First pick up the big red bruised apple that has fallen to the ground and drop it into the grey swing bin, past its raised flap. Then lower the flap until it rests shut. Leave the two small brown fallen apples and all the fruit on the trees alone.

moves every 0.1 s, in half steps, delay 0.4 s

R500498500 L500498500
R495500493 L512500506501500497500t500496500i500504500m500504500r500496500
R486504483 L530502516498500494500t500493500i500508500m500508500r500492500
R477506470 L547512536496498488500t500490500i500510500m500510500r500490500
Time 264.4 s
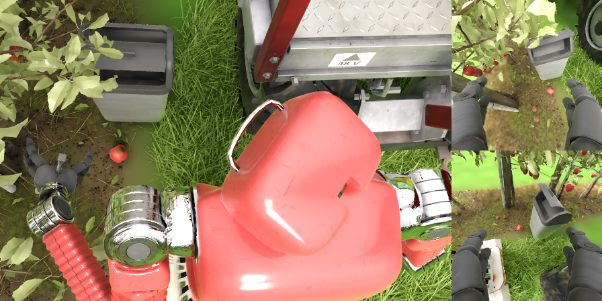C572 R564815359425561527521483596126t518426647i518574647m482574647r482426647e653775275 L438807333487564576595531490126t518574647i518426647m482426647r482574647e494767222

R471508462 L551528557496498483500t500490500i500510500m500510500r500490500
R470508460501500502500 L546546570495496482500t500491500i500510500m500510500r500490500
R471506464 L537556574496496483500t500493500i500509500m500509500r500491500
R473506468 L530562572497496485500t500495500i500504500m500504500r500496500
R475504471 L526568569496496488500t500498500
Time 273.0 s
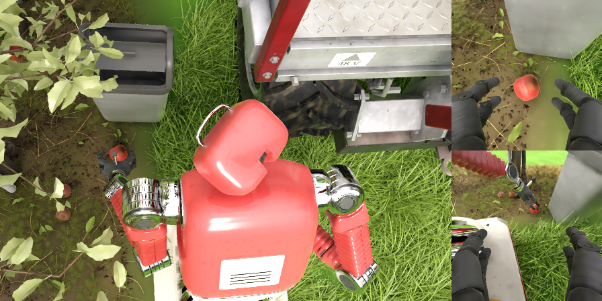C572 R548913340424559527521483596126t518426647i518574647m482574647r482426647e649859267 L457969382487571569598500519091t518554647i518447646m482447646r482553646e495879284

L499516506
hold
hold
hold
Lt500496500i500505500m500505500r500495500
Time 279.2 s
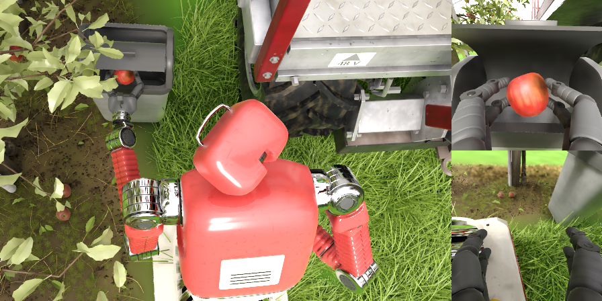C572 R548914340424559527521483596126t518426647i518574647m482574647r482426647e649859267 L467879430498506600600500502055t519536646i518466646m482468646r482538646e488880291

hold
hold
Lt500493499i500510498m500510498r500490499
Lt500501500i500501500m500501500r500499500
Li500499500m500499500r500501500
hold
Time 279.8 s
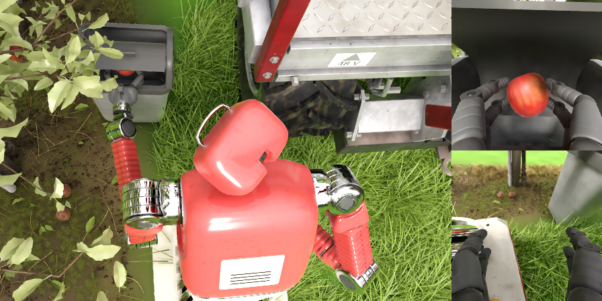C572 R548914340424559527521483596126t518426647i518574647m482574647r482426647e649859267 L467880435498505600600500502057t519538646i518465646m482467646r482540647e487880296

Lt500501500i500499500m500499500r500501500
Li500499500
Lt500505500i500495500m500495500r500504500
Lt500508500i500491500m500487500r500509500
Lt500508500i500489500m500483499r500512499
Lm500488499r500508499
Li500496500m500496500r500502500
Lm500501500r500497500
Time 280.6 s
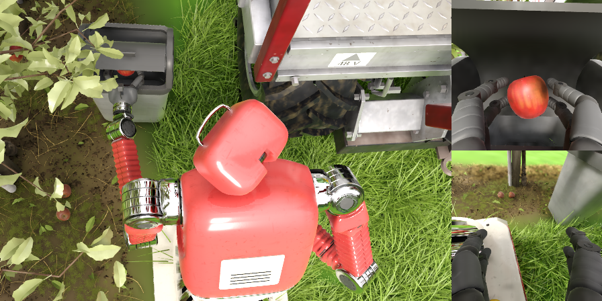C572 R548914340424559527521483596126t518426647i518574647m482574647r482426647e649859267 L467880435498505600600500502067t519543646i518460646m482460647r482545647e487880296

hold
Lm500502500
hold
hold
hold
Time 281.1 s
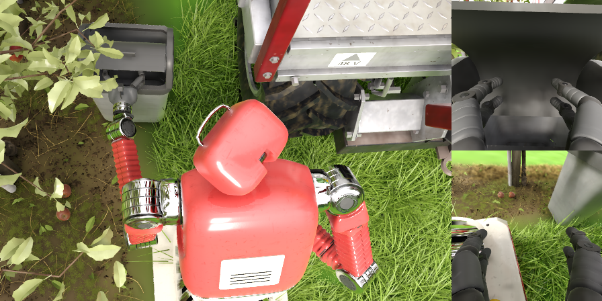C572 R548914340424559527521483596126t518426647i518574647m482574647r482426647e649859267 L467880435498505600600500502080t519548646i518452646m482451646r482550646e487880296

hold
hold
hold
hold
hold
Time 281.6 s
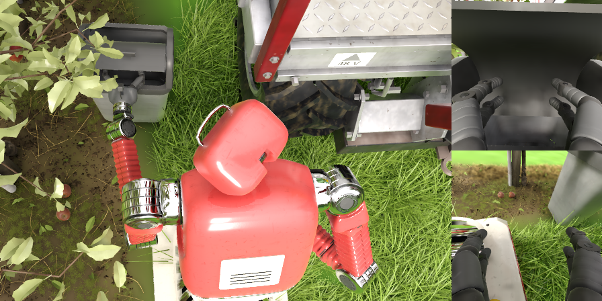C572 R548914340424559527521483596126t518426647i518574647m482574647r482426647e649859267 L467880435498505600600500502080t519548646i518452646m482452646r482549646e487880296

hold
hold
hold
hold
L502496474t500502500i500497500m500498500r500501500
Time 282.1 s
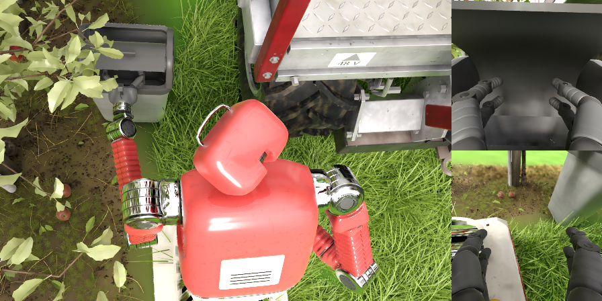C572 R548914340424559527521483596126t518426647i518574647m482574647r482426647e649859267 L467880435498505600600500502080t519548646i518452646m482452646r482549646e487880296

L502496447t500506500i500494500m500494500r500505500
L502494416501500502500t500509500i500491500m500491500r500508500
L503488398503500501500t500511500i500489500m500489500r500511500
L504468397504502499500t500511500i500489500m500489500r500511500
L503442410507504500500
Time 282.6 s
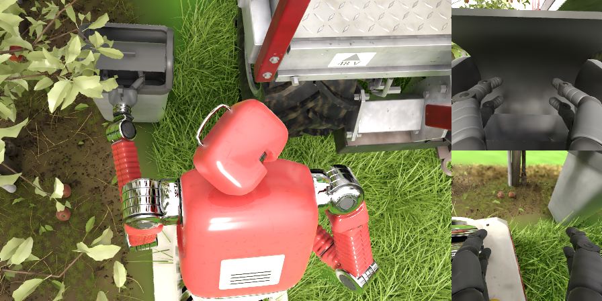C572 R548914340424559527521483596126t518426647i518574647m482574647r482426647e649859267 L468880430498505600600500502084t519550647i518450646m482450646r482550646e488880291

L501414438510506500500
L499396464510508500500e506492477
L498388487509508499500e513506508
L496388501507510500500e503512532
L493404529503514501500
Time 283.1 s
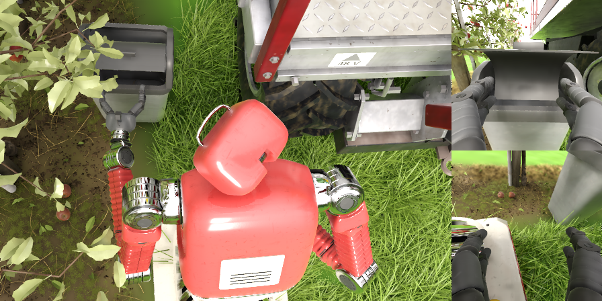C572 R548913340424559527521483596126t518426647i518574647m482574647r482426647e649859267 L468869407500501600600500500111t519564647i518437647m482436646r482563646e483873267

L492424555498520501500
L491460579492522503500
L491498582490520502500
L494532558487512502500
L498556521484506501500
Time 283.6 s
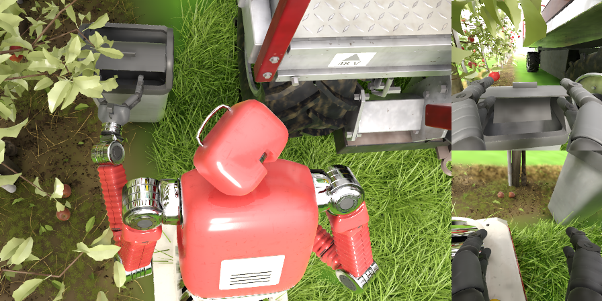C572 R548913340424559527521483596126t518426647i518574647m482574647r482426647e649859267 L467844411512497599599500488112t519564647i518437647m482436646r482563646e480876279

L502566492478502503500
L502568482470500506500
L501566484467500508500
L502566492467500508500
L501564502469500507500
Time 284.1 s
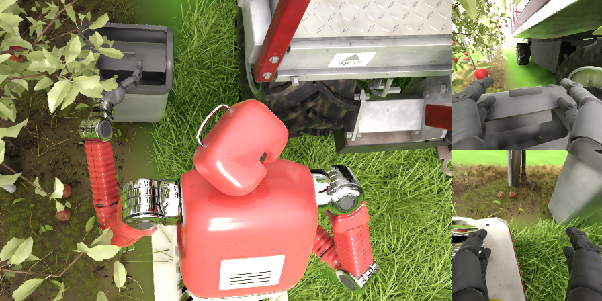C572 R548914340424559527521483596126t518426647i518574647m482574647r482426647e649859267 L466853421522511597598500478112t519564647i518437647m482436646r482563646e469876290

L501554509472500505500
L499544513476500504500
L500538514481500504500
L499524513485500503500
L501516509490500502500
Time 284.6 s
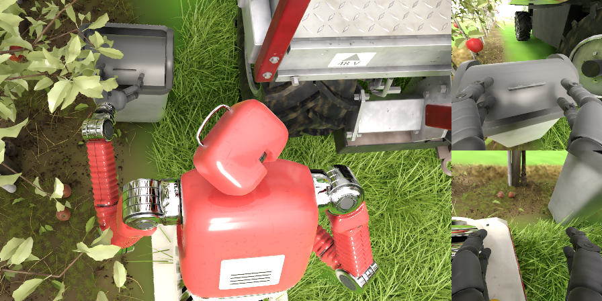C572 R548913340424559527521483596126t518426647i518574647m482574647r482426647e649859267 L467870420520538590598500478112t519564647i518437647m482436646r482563646e469876291

L501508504
hold
hold
hold
L498498480
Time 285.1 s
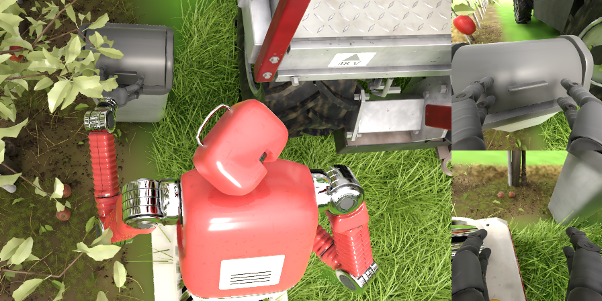C572 R548914340424559527521483596126t518426647i518574647m482574647r482426647e649859267 L467878423519549585598500478112t519564647i518437647m482436646r482563646e468877297

L495502455
L493504430
L492508415e510488413
L492508408
L492508408
L491506416
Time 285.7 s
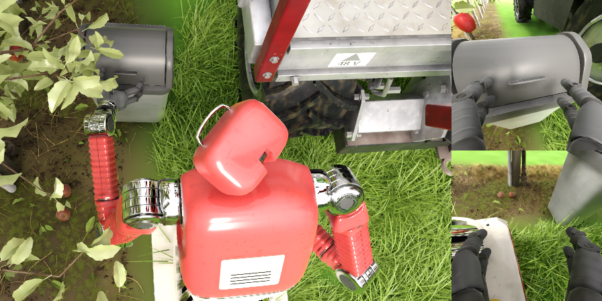C572 R548914340424559527521483596126t518426647i518574647m482574647r482426647e649859267 L466879417519549585598500478112t519564647i518437647m482436646r482563646e468876288

L492506432
L495504447
L497502461
L499500481
L500500493
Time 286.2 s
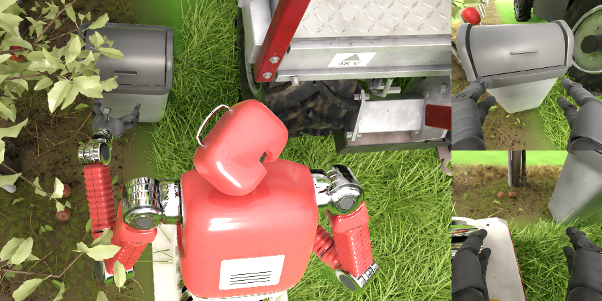C572 R548913340424559527521483596126t518426647i518574647m482574647r482426647e649859267 L464881395519549585598500478112t519564647i518437647m482436646r482563646e470869265

hold
hold
hold
hold
hold
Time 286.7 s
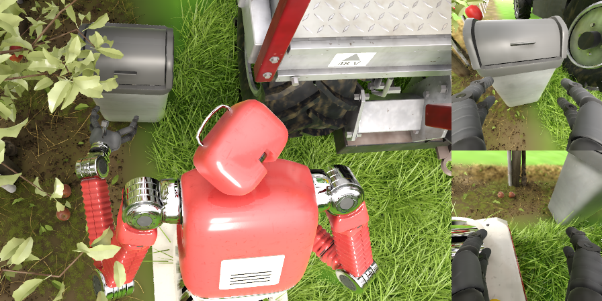C572 R548914340424559527521483596126t518426647i518574647m482574647r482426647e649859267 L463882388519549585598500478112t519564647i518437647m482436646r482563646e471867259

hold
hold
hold
hold
hold
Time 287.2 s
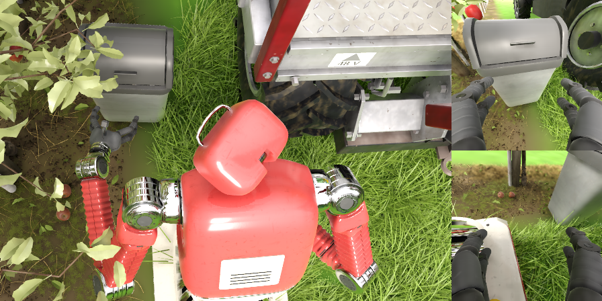C572 R548914340424559527521483596126t518426647i518574647m482574647r482426647e649859267 L463882388519549585598500478112t519564647i518437647m482436646r482563646e471867259

hold
hold
hold
hold
hold
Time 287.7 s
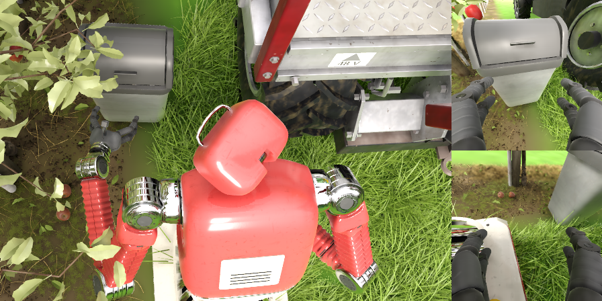C572 R548914340424559527521483596126t518426647i518574647m482574647r482426647e649859267 L463882388519549585598500478112t519564647i518437647m482436646r482563646e471867259

done
